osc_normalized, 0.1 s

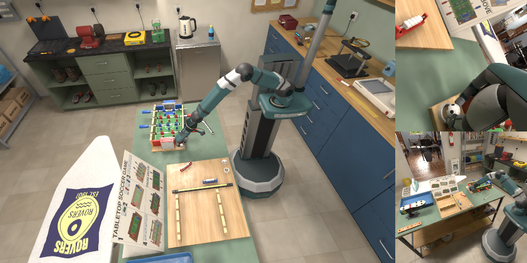R 214 -666 42, -18 -10 -98, 47 -88 1, 8, tips 15 30 124, 15 62 125, 7 45 63. Base. Camera 1041 -588 1053, -68 3 -74, 9 100 -4

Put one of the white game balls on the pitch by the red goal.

[0.000, -0.003, -0.012, 0.000, 0.000, 0.000, 1.00, 0.000, 0.000, 0.000, 0.000, 0.000, 0.000, 0.000, 0.000, 0.000, 0.000, 0.000, 0.000]
